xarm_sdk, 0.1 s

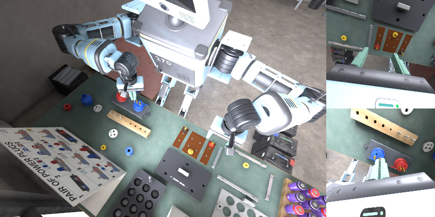R 364 -69 138, 0 0 -100, 61 -80 0, 3. L 377 360 175, 0 -1 -100, 1 -100 1, 68. Base. Camera 686 270 754, -47 -25 -85, -51 86 3
right.set_servo_cartesian([364.0, -69.2, 137.9, 179.9, -0.1, 37.3])
right.set_gripper_position(24)
left.set_servo_cartesian([376.8, 360.4, 174.7, 179.3, 0.2, 0.3])
left.set_gripper_position(524)
base.move(0.0, 0.0, 0.0)

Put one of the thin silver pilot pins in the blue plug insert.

right.set_servo_cartesian([360.3, -69.4, 123.8, 180.2, 0.1, 37.2])
right.set_gripper_position(2)
left.set_servo_cartesian([377.2, 360.2, 174.0, 179.3, 0.3, 0.3])
base.move(-0.1, 0.0, 0.0)
